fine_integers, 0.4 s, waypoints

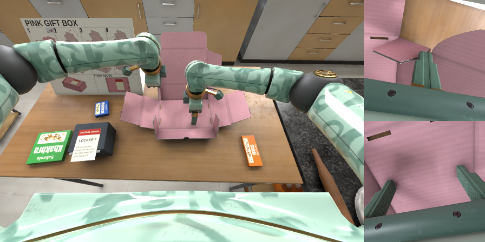R 485 -50 815, 0 0 -100, -100 0 0, 99. L 582 101 893, 36 -1 -93, 93 -1 36, 0. Base. Head 0 60. Camera 138 0 1337, 50 0 -87, 0 -100 0
48489,-5048,81484,-22159,22265,23,9902,58162,10056,89259,20363,20083,3686,0,0,0,0,-10,10518

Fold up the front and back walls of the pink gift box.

48557,-5142,80742,-22131,22453,98,9985,54076,10062,88711,19755,19391,4701,17,7,-15,0,-28,10513
